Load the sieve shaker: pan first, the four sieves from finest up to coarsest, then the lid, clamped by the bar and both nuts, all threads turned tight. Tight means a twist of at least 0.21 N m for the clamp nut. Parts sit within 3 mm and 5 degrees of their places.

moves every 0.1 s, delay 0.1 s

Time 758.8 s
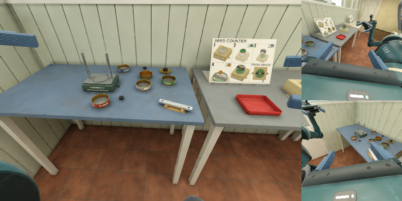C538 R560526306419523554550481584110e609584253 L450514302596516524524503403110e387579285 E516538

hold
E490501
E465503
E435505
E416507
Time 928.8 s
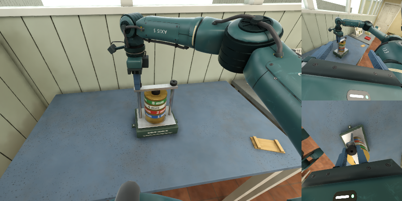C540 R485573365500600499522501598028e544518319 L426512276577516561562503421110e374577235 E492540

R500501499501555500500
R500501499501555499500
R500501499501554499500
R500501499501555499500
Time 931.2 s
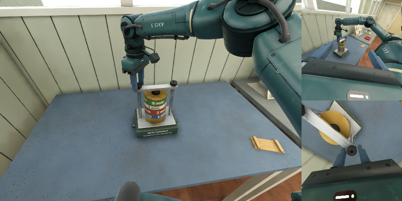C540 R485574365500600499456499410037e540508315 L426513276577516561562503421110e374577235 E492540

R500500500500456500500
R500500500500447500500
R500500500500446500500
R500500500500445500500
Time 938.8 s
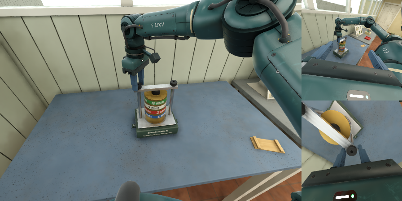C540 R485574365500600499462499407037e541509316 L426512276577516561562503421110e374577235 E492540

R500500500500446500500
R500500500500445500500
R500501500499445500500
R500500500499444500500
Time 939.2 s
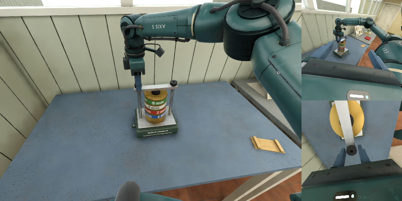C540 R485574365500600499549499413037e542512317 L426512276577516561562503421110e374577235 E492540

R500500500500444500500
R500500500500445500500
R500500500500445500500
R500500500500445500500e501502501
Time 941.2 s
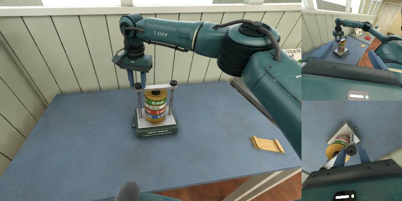C540 R485574365500600500401500511037e545522320 L426512276577516561562503421110e374577235 E492540

R500500500499445500500
R500500500500449500500
R500500500500467500500
R500500500
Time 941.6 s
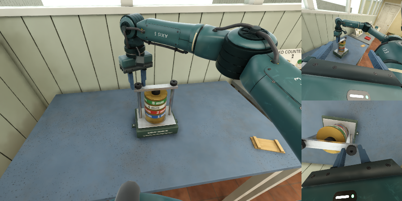C540 R485574365500600499421500439037e545523321 L426512276577516561562503421110e374577235 E492540

hold
R500500500500500500477
R500500500
hold
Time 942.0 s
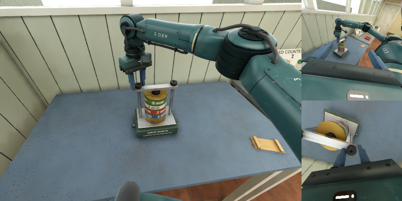C540 R485574365500600499424500435029e545523321 L426512276577516561562503421110e374577235 E492540

hold
R499500499500504500500
R499500499500523500500
R499500499500543500500e498494499
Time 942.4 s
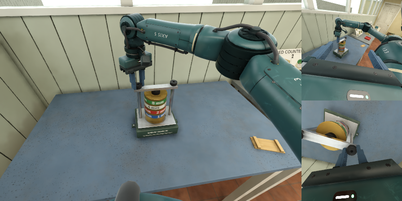C540 R485574365500600499419500441028e545523321 L426512276577516561562503421110e374577235 E492540

R499500499501552500500
R499500499501554500500
R499500499500553500500
R499500499500553500500
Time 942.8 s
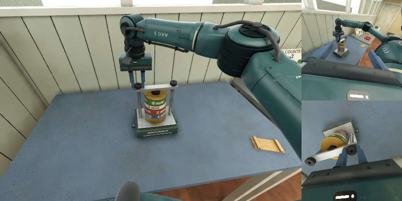C540 R485574365500600500403500523028e545521320 L426512276577516561562503421110e374577235 E492540

R499500499500553500500
R499500499501554500500
R499501499501554500500
R499501499501554501500
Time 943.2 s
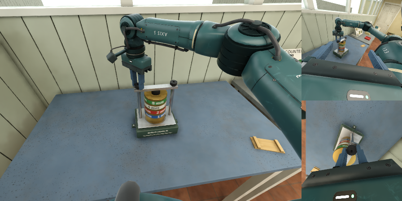C540 R485574365501600499441501581028e545520320 L426512276577516561562503421110e374577235 E492540

R499501499501553501500
R499501499501553500500e499493498
R499501499501554500500
R499501500501554500500
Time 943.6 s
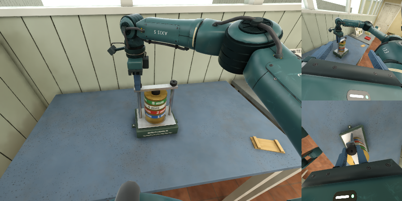C540 R485574365500600499528501596028e544518319 L426513276577516561562503421110e374577235 E492540

R499501500501553500500
R499501500501554500500
R499501500501553500500
R499501500501553500500
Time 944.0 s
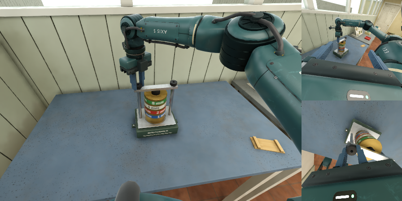C540 R485574365500600499584501555028e544517319 L426513276577516561562503421110e374577235 E492540

R500501500501553499500
R500501500501553499500e497492497
R500501500501554499500
R500501500501554500500
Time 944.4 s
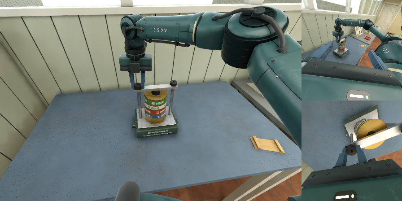C540 R485574365500600500598500478028e543514318 L426513276577516561562503421110e374577235 E492540

R500501500500554500500
R500501500500555500500
R501500501500555500500
R501500500500555500500
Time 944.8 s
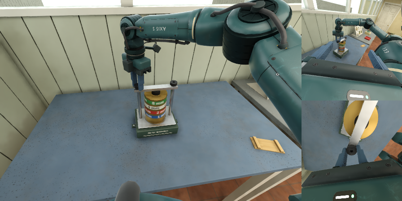C540 R485575365500600500545500411029e542512317 L426513276577516561562503421110e374577235 E492540

R501500500500556500500
R501500500500551500500
R500500500500532500500
R500500500500513500500
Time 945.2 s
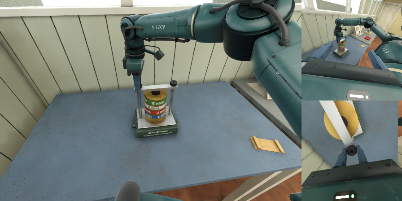C540 R485575365500600499479499402029e541510316 L426513276577516561562503421110e374577235 E492540

hold
hold
R500500500500501500515
hold
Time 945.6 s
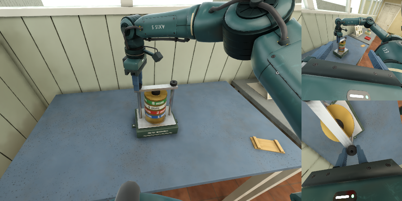C540 R485575365500600499476499403029e541510316 L426513276577516561562503421110e374577235 E492540

hold
hold
hold
hold
R500492500
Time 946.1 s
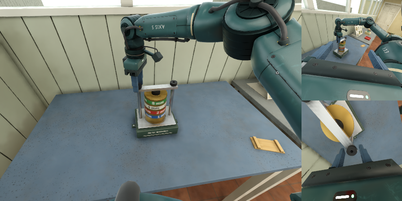C540 R485575365500600499476499403043e541510316 L426513276577516561562503421110e374577235 E492540

R501485499
R502482497500498500500
R504482494500496500516e504487495
R511485484500492500500
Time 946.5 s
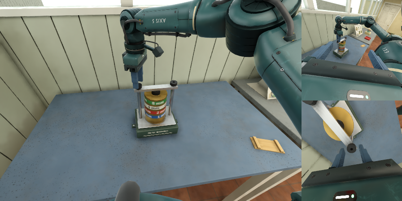C540 R486567364500600500479500402049e542506315 L426513276577516561562503421110e374577235 E492540

R519488473500488500500
R526491463499484500500
R529494459499482500500
R527497460499483500500
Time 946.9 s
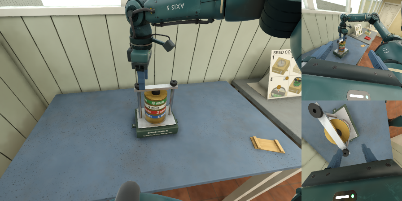C540 R494563352500600500498500400059e559496310 L426512276577516561562503421110e374577235 E492540

R523499465499485500500
R517501475499489500500
R510502485500493500500
R505501493500496499500
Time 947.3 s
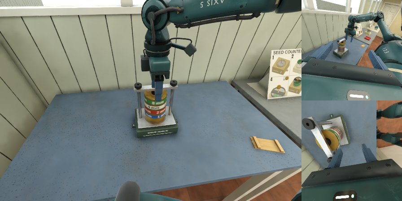C540 R503563338500600500518500402059e571494307 L426512276578516561562503421110e374577235 E492540

hold
R500500500
hold
hold
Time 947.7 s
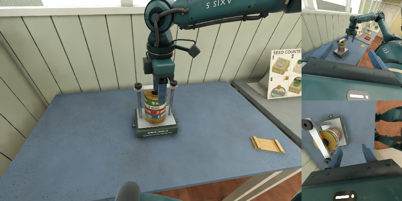C540 R504563337500600500520500402059e571494306 L426512276577516561562503421110e374577235 E492540

hold
hold
hold
hold
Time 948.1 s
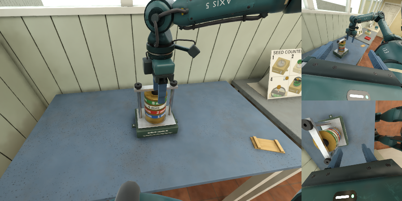C540 R504563337501600500519500402059e571494306 L426512276577516561562503421110e374577235 E492540

hold
hold
hold
hold
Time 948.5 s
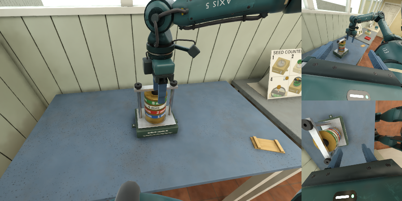C540 R504563337501600500519500402059e571494306 L426512276577516561562503421110e374577235 E492540

done
